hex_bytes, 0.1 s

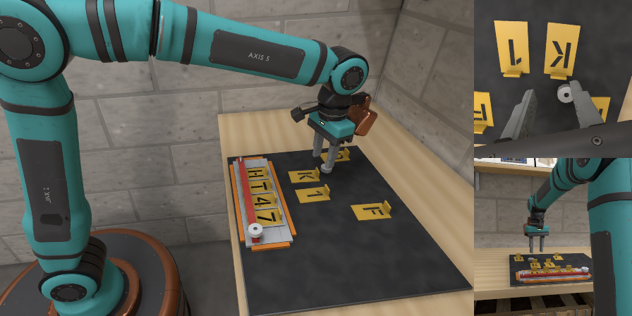R 207 430 564, -1 100 -1, -38 0 93, 43. Camera 507, -2 60 80, 100 3 0

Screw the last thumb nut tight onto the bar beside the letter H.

7A780A85B7FB8086EA9BF
